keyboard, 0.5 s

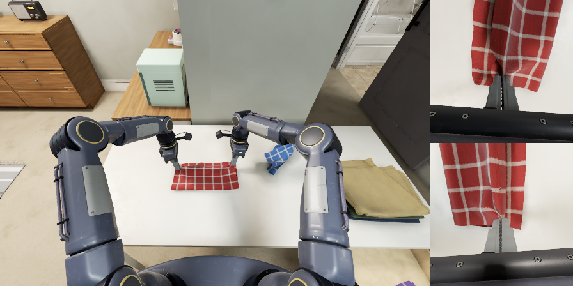R 85 731 523, -12 97 -22, -9 21 97, 1. L -168 731 499, 15 97 -19, 9 -21 -97, 2. Base. Head 0 49. Camera 1577, 0 75 66, 100 0 0

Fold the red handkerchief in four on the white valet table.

R> a1 f17 w15 k2 x1 L> a1 f18 w15 k2 x2
